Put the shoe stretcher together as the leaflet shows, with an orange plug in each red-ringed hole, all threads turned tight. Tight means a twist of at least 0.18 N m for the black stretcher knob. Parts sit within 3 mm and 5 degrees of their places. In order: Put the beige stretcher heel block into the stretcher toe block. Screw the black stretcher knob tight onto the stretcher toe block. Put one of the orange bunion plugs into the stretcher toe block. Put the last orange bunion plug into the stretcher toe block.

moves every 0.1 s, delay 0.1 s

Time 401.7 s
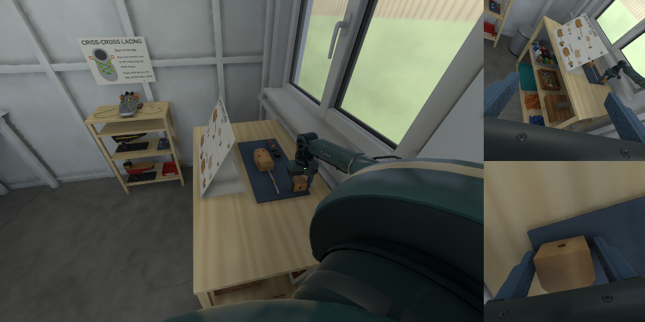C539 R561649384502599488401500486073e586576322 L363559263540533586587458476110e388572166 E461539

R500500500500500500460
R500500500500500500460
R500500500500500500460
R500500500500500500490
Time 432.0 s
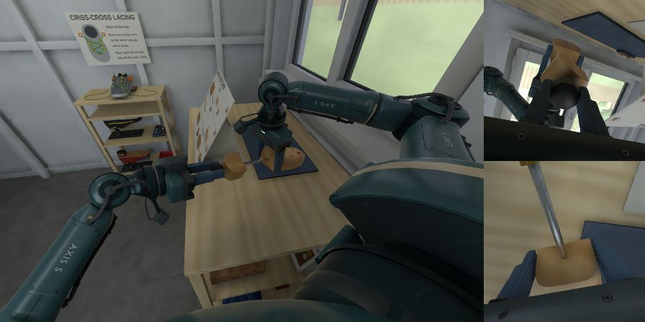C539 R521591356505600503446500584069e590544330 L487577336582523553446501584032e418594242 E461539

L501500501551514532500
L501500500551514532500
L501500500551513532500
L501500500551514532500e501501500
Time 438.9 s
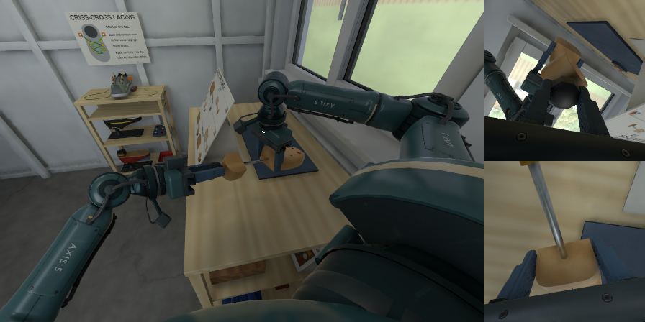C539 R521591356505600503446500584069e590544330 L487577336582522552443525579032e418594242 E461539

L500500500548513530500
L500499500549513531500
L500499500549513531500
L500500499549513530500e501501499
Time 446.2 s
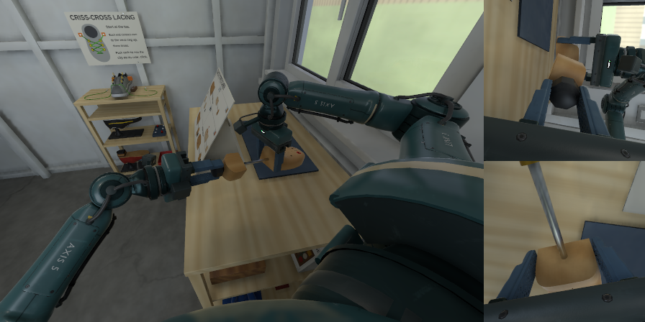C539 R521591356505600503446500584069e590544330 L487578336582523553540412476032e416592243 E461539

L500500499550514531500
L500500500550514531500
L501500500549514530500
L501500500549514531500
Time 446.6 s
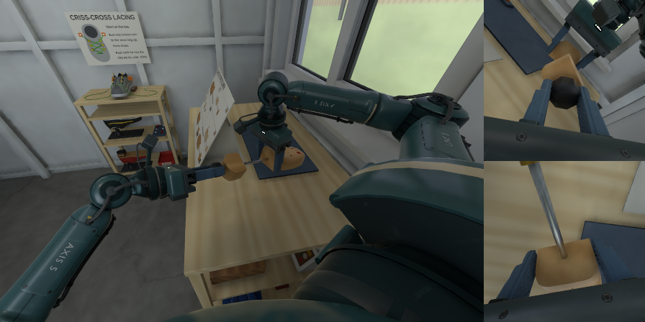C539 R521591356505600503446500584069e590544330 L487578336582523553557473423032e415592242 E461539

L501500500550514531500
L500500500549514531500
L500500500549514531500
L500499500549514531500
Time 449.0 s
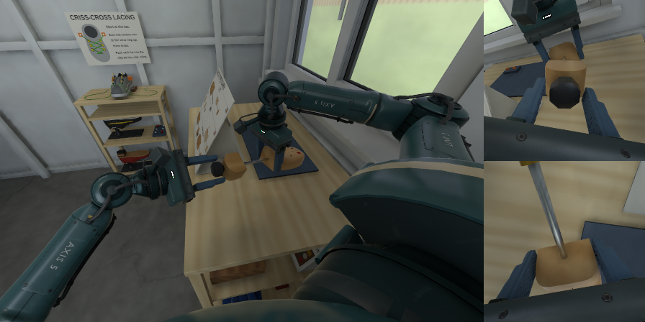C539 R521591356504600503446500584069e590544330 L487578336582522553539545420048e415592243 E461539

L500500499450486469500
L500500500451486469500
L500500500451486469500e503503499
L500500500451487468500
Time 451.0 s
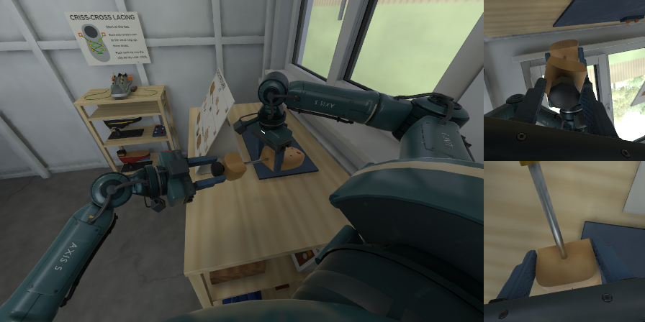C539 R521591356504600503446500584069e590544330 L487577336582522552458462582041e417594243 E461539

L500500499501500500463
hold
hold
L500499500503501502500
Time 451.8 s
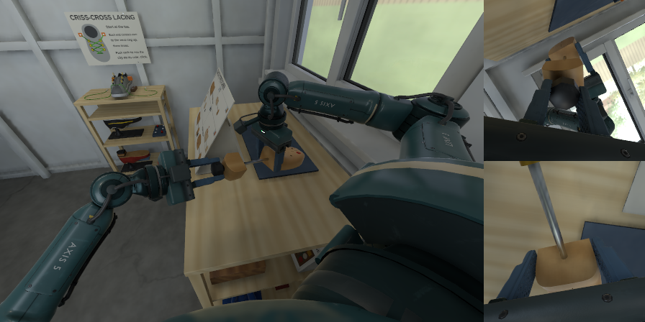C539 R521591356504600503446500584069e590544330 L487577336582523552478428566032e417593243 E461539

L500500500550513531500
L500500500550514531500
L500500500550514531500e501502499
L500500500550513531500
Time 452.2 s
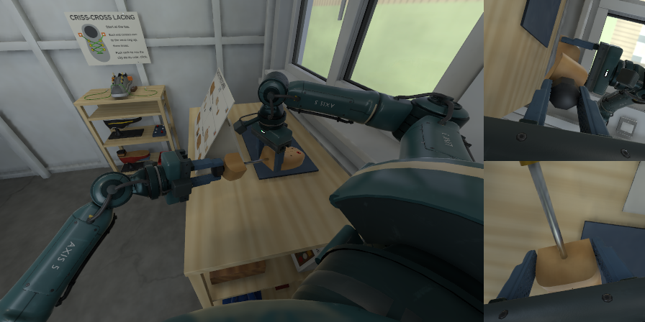C539 R521591356504600503446500584069e590544330 L487577336582523552525403503032e416592243 E461539

L500500499550513531500
L500499500550514531500
L500499500550514531500
L500499500550514531500
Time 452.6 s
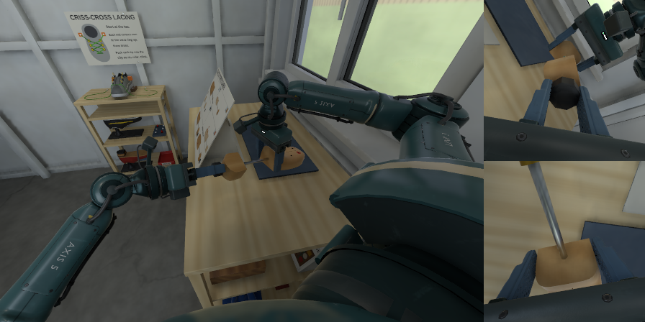C539 R521591356505600503446500584069e590544330 L487577336582523553556446437032e415592243 E461539

L500500499549514530500
L500499500549514530500
L500499500549514530500
L500499500550514531500
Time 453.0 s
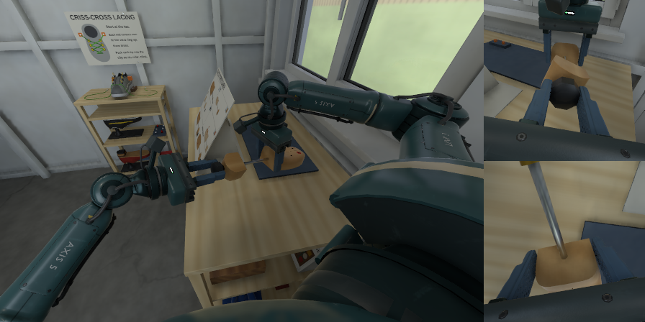C539 R521591356504600503446500584069e590544330 L487577337582523553548525416032e414591243 E461539

L500500499550514531500
L500500499550514531500
L500499499549514531500
L501499499549514531500e503501501
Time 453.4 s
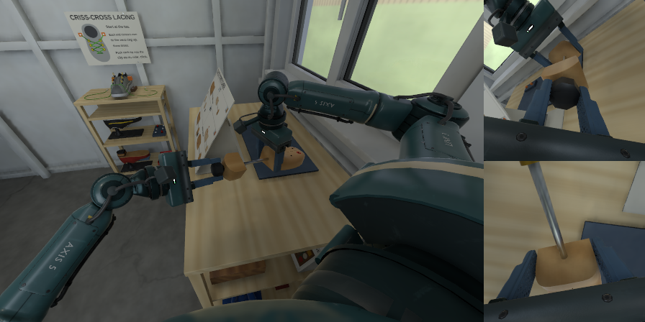C539 R521591356504600503446500584069e590544330 L487577337582522553507588452032e414591243 E461539

L501499499549514532500
L501500500546514530500
L500500500530509519500
L500500499512504508516
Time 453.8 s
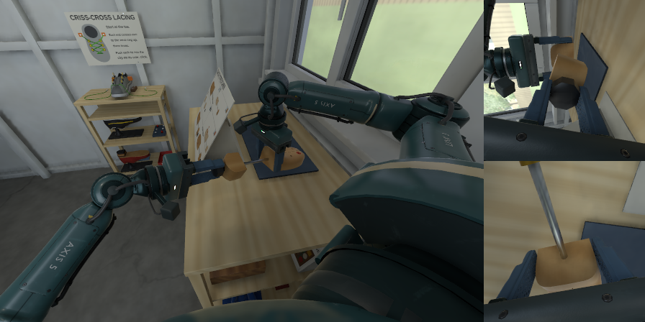C539 R521591356504600503446500584069e590544330 L487577337582522553464592517032e414591243 E461539

L500500499
L500500499500501500500
hold
L500500500497499498500
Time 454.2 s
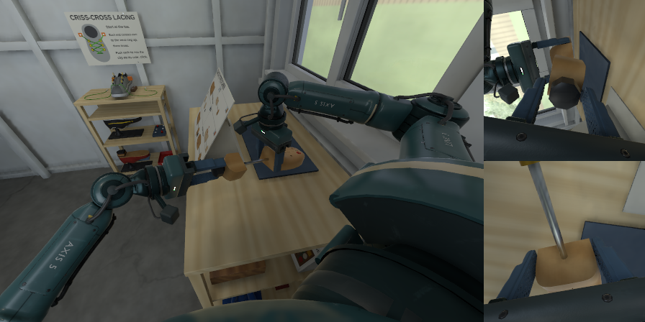C539 R521591356504600503446500584069e590544330 L487577336582522553462590522048e414591243 E461539

L500500500480495488500
L500500500462490476500
L500500500453487470500
L500500500451486469500
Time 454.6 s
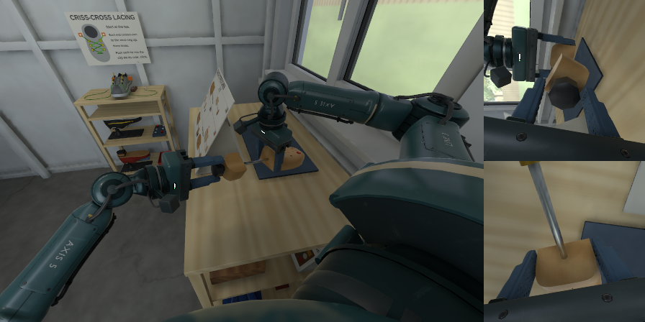C539 R521591356504600503446500584069e590544330 L487577337582522553488597477048e414591243 E461539

L500500500451487469500e503503499
L500500500451487468500
L500500499450486468500
L500499499450486469500
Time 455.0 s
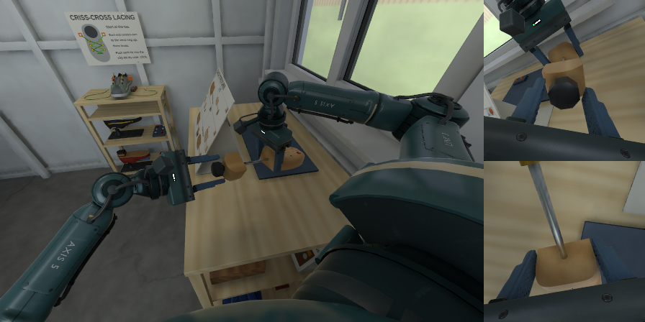C539 R521591356504600503446500584069e590544330 L487578336582522553535553423048e415592243 E461539

L500500500451487469500
L500500500451487468500
L500500500451486468500e503503499
L500499499451486469500
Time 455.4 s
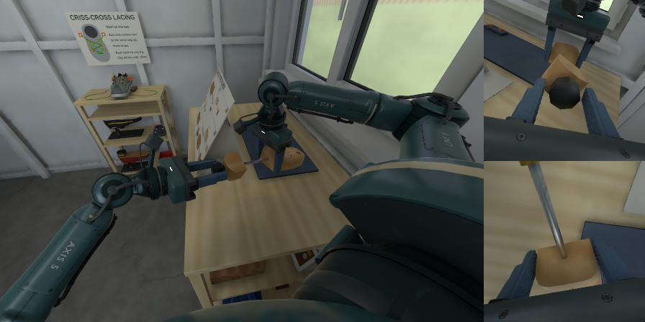C539 R521591356504600503446500584069e590544330 L487578336582522552556484419048e415592243 E461539

L500500499450487469500
L500500500450487469500
L500499500451487469500
L500499500451487469500e503503500
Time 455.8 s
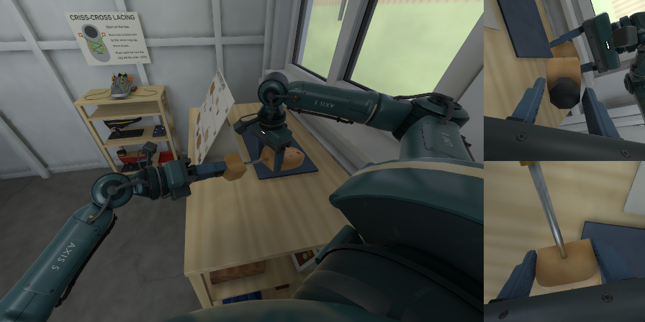C539 R521591356504600503446500584069e590544330 L487578336582522552544417467048e415592243 E461539

L500500500450486468500
L500500500450486469500
L500499500451487469500
L500499500451487469500
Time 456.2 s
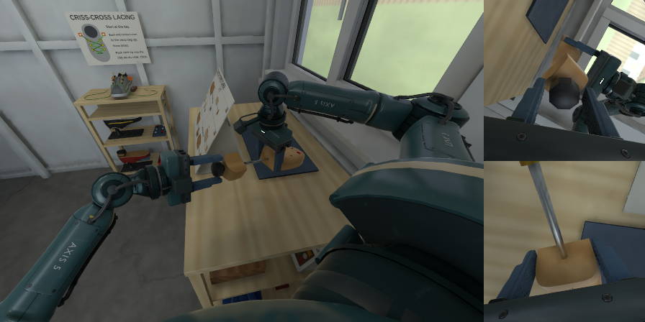C539 R521591356504600503446500584069e590544330 L487577336582523553502407537048e416593243 E461539

L500500500451486469500
L500500499454487471500e504504499
L500500499470492481500
L500500500488497492500
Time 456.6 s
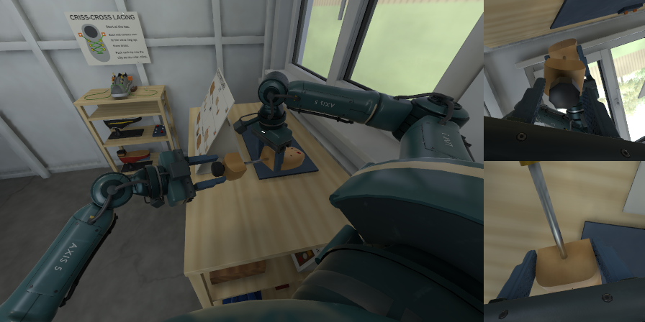C539 R521591356504600503446500584069e590544330 L487577336582522553460457581048e417593243 E461539

hold
hold
L500500500500500500460
L500500500500500500460
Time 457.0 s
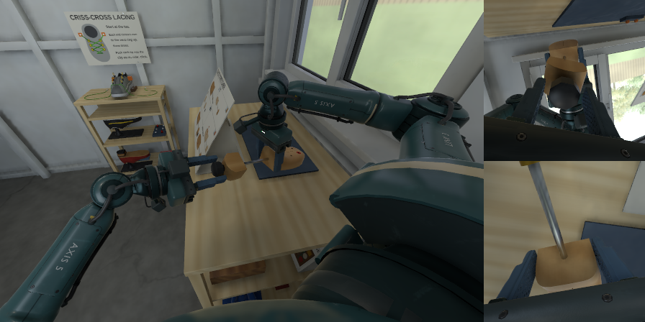C539 R521591356504600503446500584069e590544330 L487577336582522553458462582046e418594243 E461539

L500500499500500500460
L500500499500500500463
hold
hold
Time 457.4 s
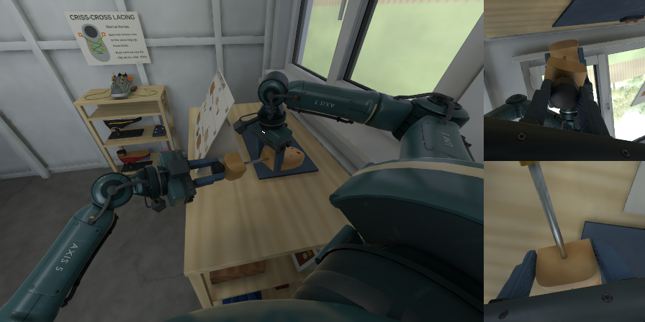C539 R521591356504600503446500584069e590544330 L487577336582522553457462582032e418594243 E461539

L500500500503501502500
L500500500519506512500
L500500500537510524500
L500500499547513530500
L500500499548513531500
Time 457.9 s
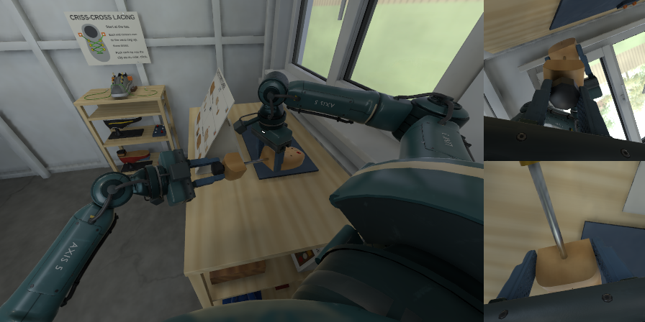C539 R521591356504600503446500584069e590544330 L487577336582522553472436571032e417593243 E461539

L500500500549513531500
L500500500549513531500
L500500500548513530500
L500500500548513530500
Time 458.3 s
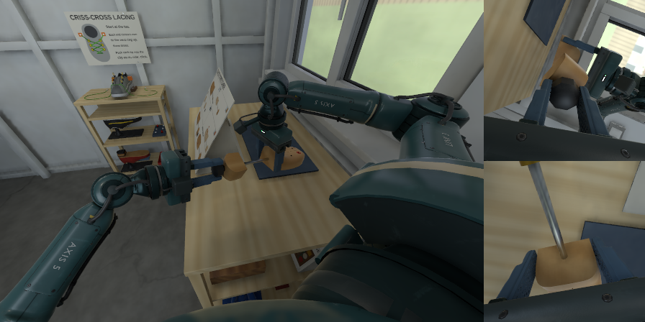C539 R521591356505600503446500584069e590544330 L488577336582523553518403513032e416592243 E461539

L500500500549513530500
L500500500549513531500
L500500500549513531500e501501500
L500499500549513531500
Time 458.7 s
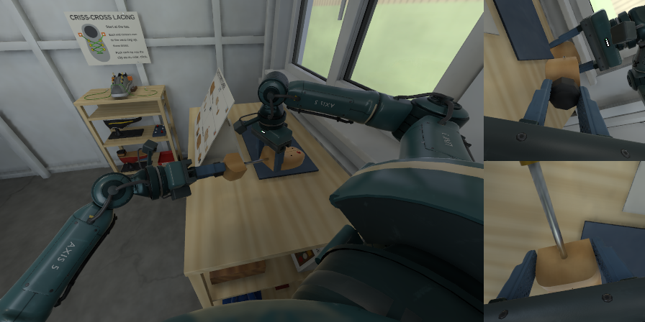C539 R521591356505600503446500584069e590544330 L487578336582523553553434447032e415592243 E461539

L500500500548514530500
L500499500549514530500
L500500500549514530500
L500499499548513530500
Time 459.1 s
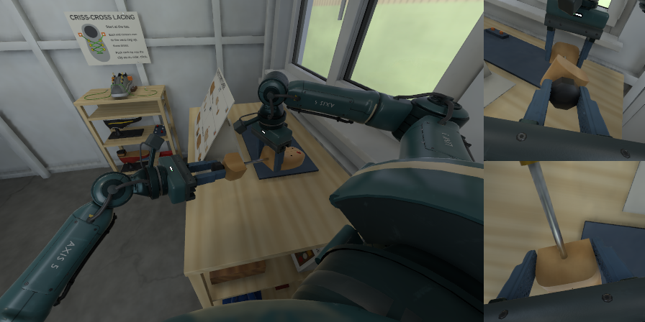C539 R521591356505600503446500584069e590544330 L487578337582523553552509415032e415591243 E461539

L500499499548513530500
L500499500549514531500
L500500500549514531500
L500500500548514530500
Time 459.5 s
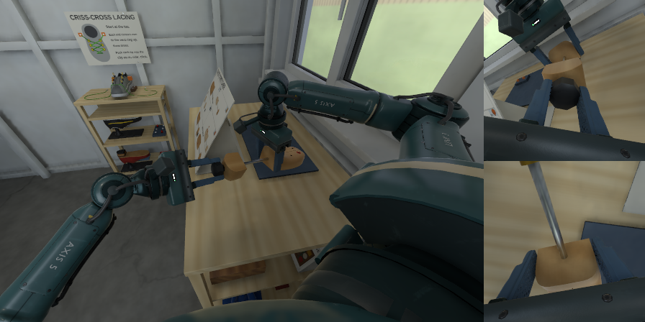C539 R521591356504600503446500584069e590544330 L487577337582523553517579441032e414591243 E461539

L500500499548514530500
L500499499545513529500
L500499499529508519500
hold
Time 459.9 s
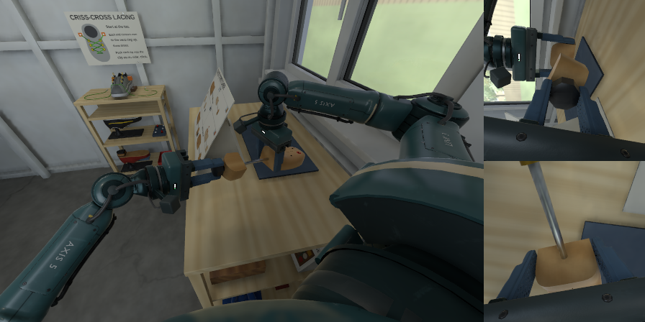C539 R521591356504600503446500584069e590544330 L487577337582522553472596504032e414591243 E461539

L500500500502501501500
hold
hold
L500500499500501500518
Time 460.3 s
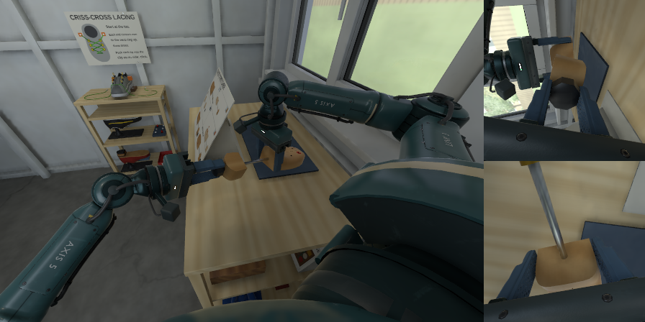C539 R521591356504600503446500584069e590544330 L487577337582522553465593515032e414591243 E461539

hold
hold
hold
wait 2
L498499499
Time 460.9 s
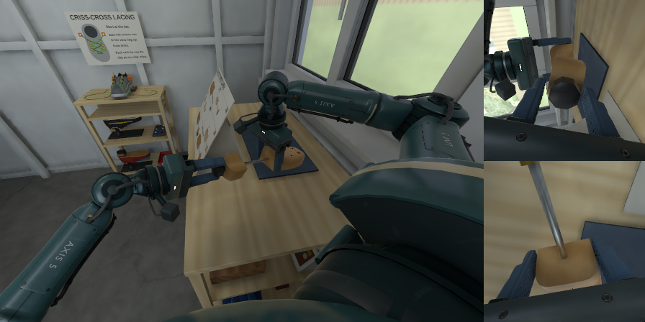C539 R521591356504600503446500584069e590544330 L487577337582522553465593515050e414591243 E461539

L489495493
R500499498501500499500 L478492486498500499500
R500505487503501496500 L476497482488499496500e484499486
R500512475505502492500 L481505484476498493500e487496490
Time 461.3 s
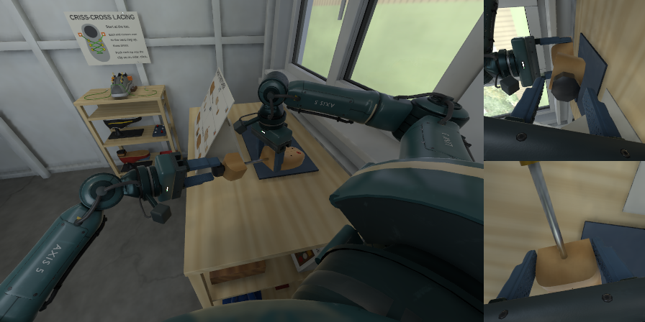C539 R521591356505600503446500584069e590544330 L483576334582522552466593514050e411590240 E461539

R501519467506502490500 L490514488465496490500
R501523466506502489500 L495518492460494489500
R501531474504501492500 L499521493457493489500
R500536485502500495500 L500521493458492491500
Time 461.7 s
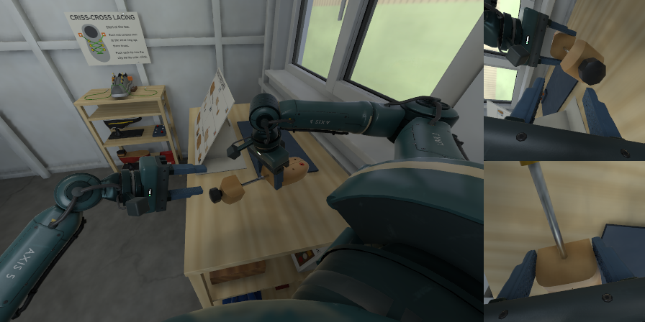C539 R522599344518598511448500586069e587546332 L478580329583533544479593470050e406588239 E461539

R501535493 L500521493457490492500
R500528497 L499521493457488494500
R500519500 L498520492458487495500
R500513500 L498520493458486497500
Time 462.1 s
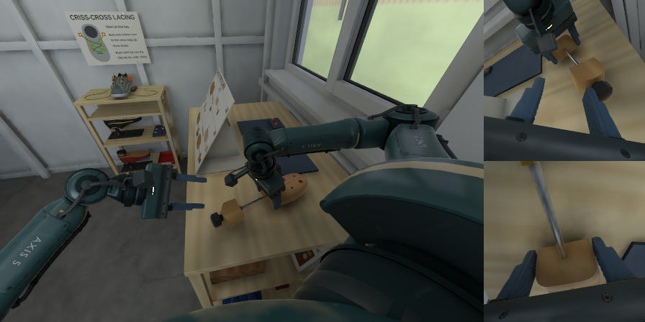C539 R522613340522597513448500586069e584550333 L478589326583547531497560420050e405584241 E461539

R500510500 L499521493458484498500
R500509500 L499520493458483500500
L498520492459482501500
L498520493461481502500
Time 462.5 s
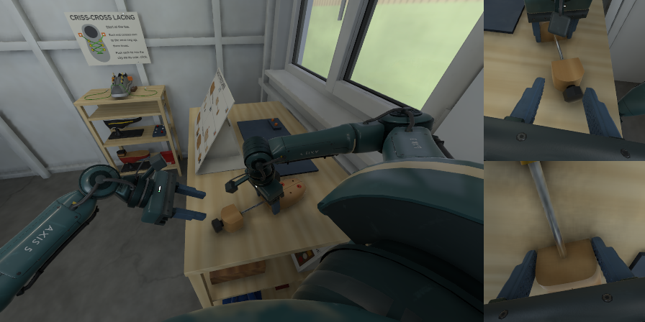C539 R522618340522597513448500586069e584551333 L477598323579559517518504402050e405579245 E461539

L498519494465482504500
L498515495470484504500
L499509497482490503500
L499503499493496501500
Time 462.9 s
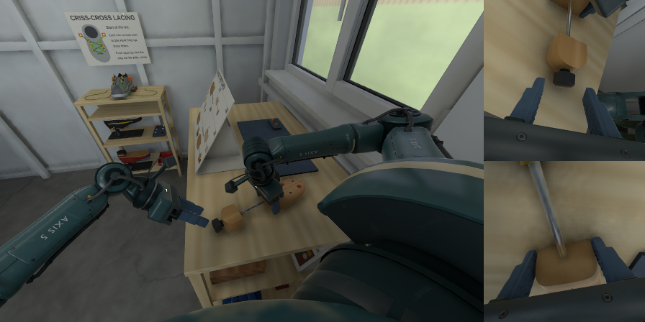C539 R522618340523596513448500586069e584552333 L476605320574567505543459419050e407576249 E461539

hold
L500500501
L501501501
L507506500
